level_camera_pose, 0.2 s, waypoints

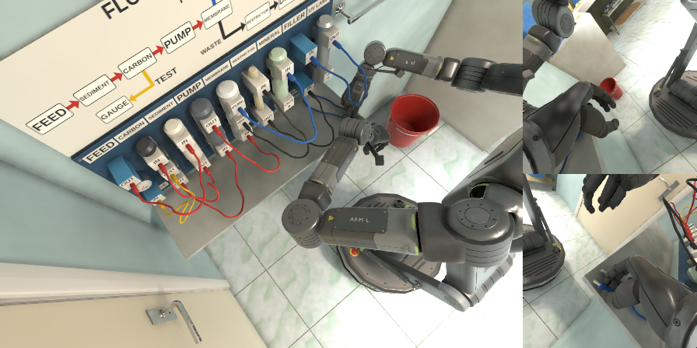R 251 955 622, 0 100 0, -52 0 -85, 8, tips 15 35 124, 24 59 125, 6 58 125, -9 40 64, -21 39 57. L 281 910 435, 0 100 0, -89 0 -46, 21, tips 15 -29 124, 24 -65 125, 6 -65 125, -10 -40 66, -21 -39 60. Base. Camera 972, -10 92 37, 99 11 0
R563739405500600500448500415008t500500500i500500500m500500500r500500500l500500500 L570728359500600500411500454021t500500500i500500500m500500500r500500500l500500500 B500500500

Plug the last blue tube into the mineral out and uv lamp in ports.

R563738405500600500447500415000t501510497i499495499m500494498r500500497l501501497 Li499500499l500501500
